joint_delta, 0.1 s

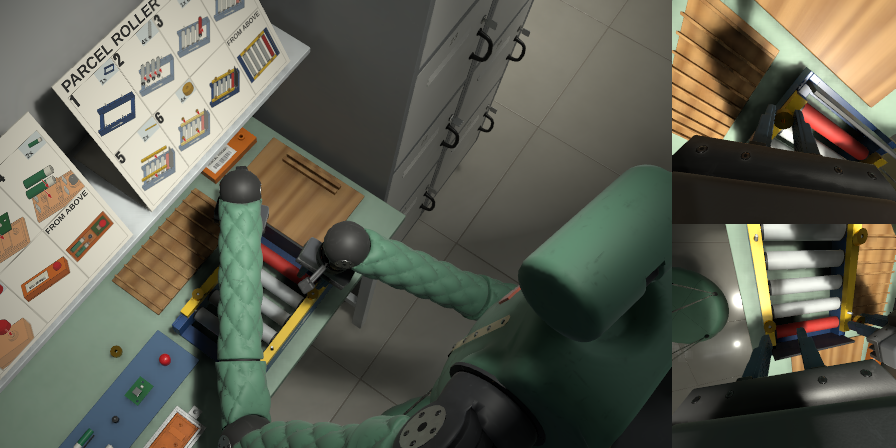R joints 0 4 -34 127 3 -107 110, 509 30 173, 25 17 -95, 93 23 28, 36. L joints 29 16 -45 95 30 -103 -14, 717 30 92, 3 2 -100, -86 -50 -4, 24. Torso joints 933. Base. Camera 129 505 1742, 25 -35 -90, -75 -66 5

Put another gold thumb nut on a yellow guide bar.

L497503505504505503498490 B500500500
